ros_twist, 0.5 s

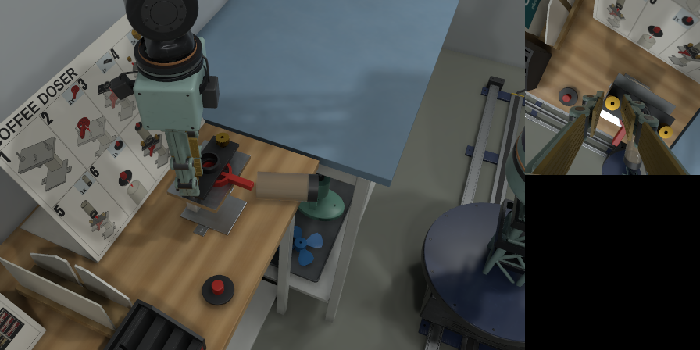R 708 575 977, 0 0 -100, 37 -93 0, 34. Camera 368 1021 1629, 27 -58 -77, -91 -41 0

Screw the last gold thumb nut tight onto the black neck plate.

twist: {linear: {x: 0.000, y: 0.000, z: 0.000}, angular: {x: 0.00, y: 0.00, z: 0.00}}
gripper: {position: 0.015}
